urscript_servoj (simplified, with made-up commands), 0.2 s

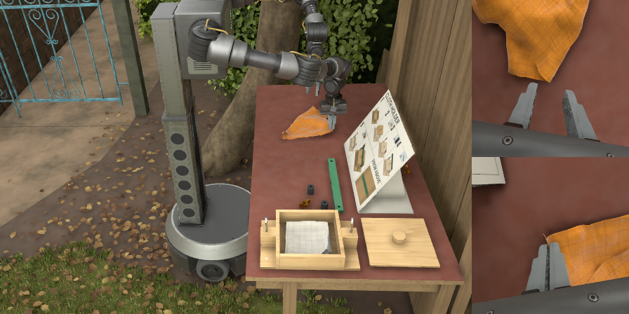R joints 74 3 -99 59 -73 -9 48, 563 -66 843, 0 0 -100, -99 -15 0, 2. L joints 92 13 -119 98 -62 -2 60, 488 122 909, -1 0 -100, -91 41 1, 35. Torso joints 825. Base. Camera 359 -1811 1968, -10 80 -59, 99 9 -5
right: servoj([1.2889, 0.0492, -1.7344, 1.0347, -1.2708, -0.1503, 0.8375])
right: rq_move(250)
left: servoj([1.6056, 0.2304, -2.0809, 1.7164, -1.0737, -0.0297, 1.0441])
left: rq_move(175)
set_torso([0.825])
set_base([0.000, 0.000, 0.0000])

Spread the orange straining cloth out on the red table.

right: servoj([1.2846, 0.0737, -1.7216, 1.0470, -1.2761, -0.1602, 0.8758])
right: rq_move(248)
left: servoj([1.5709, 0.2048, -2.0875, 1.6255, -1.0557, -0.0235, 1.0151])
